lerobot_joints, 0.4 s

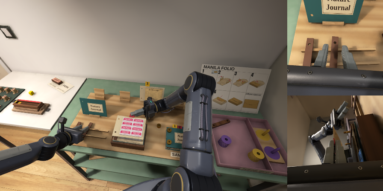R joints 27 58 -1 86 58 92 126, 479 -163 113, 0 100 5, -8 5 -100, 2. L joints 34 49 37 117 9 -15 109, 539 103 64, 62 -49 -61, -62 -78 1, 29. Torso joints 497. Base. Camera 48 -33 713, 64 -29 -71, -41 -91 0
{"right_j1.pos": 27.2, "right_j2.pos": 58.0, "right_j3.pos": -1.4, "right_j4.pos": 85.7, "right_j5.pos": 58.4, "right_j6.pos": 92.2, "right_j7.pos": 125.6, "right_grip.pos": 1, "left_j1.pos": 34.0, "left_j2.pos": 49.1, "left_j3.pos": 36.9, "left_j4.pos": 116.5, "left_j5.pos": 8.5, "left_j6.pos": -14.7, "left_j7.pos": 109.1, "left_grip.pos": 26, "t1.pos": 496.6, "forward.pos": 0.0, "left.pos": 0.0, "turn_left.pos": 0.0}

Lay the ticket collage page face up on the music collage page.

{"right_j1.pos": 27.2, "right_j2.pos": 58.8, "right_j3.pos": -1.7, "right_j4.pos": 85.5, "right_j5.pos": 57.5, "right_j6.pos": 90.7, "right_j7.pos": 122.5, "right_grip.pos": 0, "left_j1.pos": 34.4, "left_j2.pos": 50.3, "left_j3.pos": 36.9, "left_j4.pos": 116.3, "left_j5.pos": 7.8, "left_j6.pos": -15.0, "left_j7.pos": 108.7, "left_grip.pos": 26, "t1.pos": 496.6, "forward.pos": 0.0, "left.pos": -0.1, "turn_left.pos": 0.0}
